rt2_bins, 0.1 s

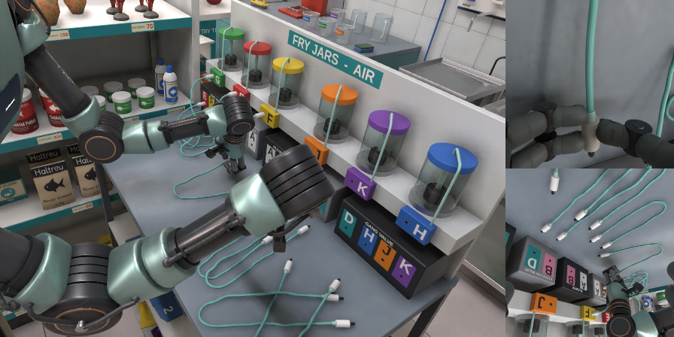R 556 -42 1070, 9 66 -75, -99 14 0, 126, tips 0 -75 146, 12 74 147, -12 74 147. L 519 357 881, -4 45 -89, -47 78 41, 6, tips 0 13 129, 12 -10 130, -12 -10 130. Base. Camera 410 -530 1516, 17 79 -59, 99 -15 7

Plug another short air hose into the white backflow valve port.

0 128 128 128 128 128 128 0 128 128 128 128 128 128 128 128 128 133 135 129 137 137 122 255 128 128 128 128 128 128 128 128 128 128 128 128
